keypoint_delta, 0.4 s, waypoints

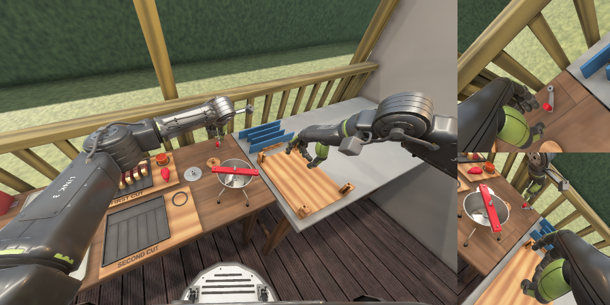R 218 343 301, 0 100 0, -58 0 81, 27, tips 15 22 124, 21 94 126, 6 33 110, -12 70 122, -28 72 109. L -40 445 525, -1 100 0, 32 0 -95, 26, tips 16 -29 123, 21 -68 124, 4 -72 124, -12 -73 122, -28 -76 109. Base. Camera 558, 0 72 69, 100 0 0

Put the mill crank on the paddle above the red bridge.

R500500500498500503503500496t500500500i500500500m500500500r500500500l500501500 L487549542512500492491500509t499509502i500495501m500499501r500500500l500500500
